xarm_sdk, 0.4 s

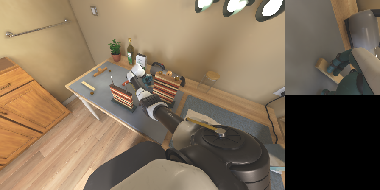R 582 -386 57, -44 -19 -88, 70 -69 -20, 35, tips 15 22 125, 24 71 125, 7 72 126, -10 40 66, -21 39 59. Base. Head -29 49. Camera 80 -41 666, 55 -31 -78, -48 -88 2
arm.set_servo_cartesian([581.9, -385.9, 57.3, -167.2, 26.0, 51.0])
arm.set_gripper_position(306)
arm.move_thumb(14.9, 22.0, 124.8)
arm.move_index(24.0, 71.3, 125.1)
arm.move_middle(6.6, 72.0, 125.6)
arm.move_ring(-9.8, 40.2, 66.1)
arm.move_little(-21.0, 39.4, 59.3)
base.move(0.0, 0.0, 0.0)
head.move(-28.5, 48.7)

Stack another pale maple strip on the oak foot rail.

arm.set_servo_cartesian([603.9, -356.9, 55.0, -166.3, 18.1, 51.3])
arm.set_gripper_position(322)
arm.move_thumb(15.0, 22.1, 124.8)
arm.move_index(25.0, 75.2, 126.1)
arm.move_ring(-9.8, 40.1, 65.9)
arm.move_little(-20.8, 39.5, 59.3)
base.move(0.0, -0.1, 0.0)
